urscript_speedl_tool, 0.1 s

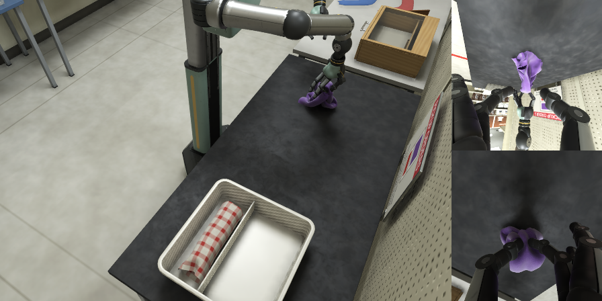R 472 977 1199, 1 100 -1, -97 0 -24, 4, tips 0 -13 144, 23 78 145, 0 9 145, -23 77 145. L 470 907 1536, -2 70 -72, 100 0 -3, 44, tips 0 32 145, 23 -101 131, 0 -30 147, -23 -103 129. Base. Camera 1147, 0 76 65, 100 0 0

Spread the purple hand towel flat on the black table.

speedl(in_tool([0.021, 0.044, -0.234, 0.03, 0.04, -0.33]), a=5) # right
rq_move(255) # right
set_thumb([0.000, 0.000, 0.000]) # right
set_index([0.000, 0.000, 0.000]) # right
set_middle([0.000, 0.000, 0.000]) # right
set_ring([0.000, 0.000, 0.000]) # right
speedl(in_tool([0.000, 0.000, 0.000, 0.00, 0.00, 0.00]), a=5) # left
rq_move(164) # left
set_thumb([0.000, 0.000, 0.000]) # left
set_index([0.000, 0.000, 0.000]) # left
set_middle([0.000, 0.000, 0.000]) # left
set_ring([0.000, 0.000, 0.000]) # left
set_base([0.000, 0.000, 0.00])
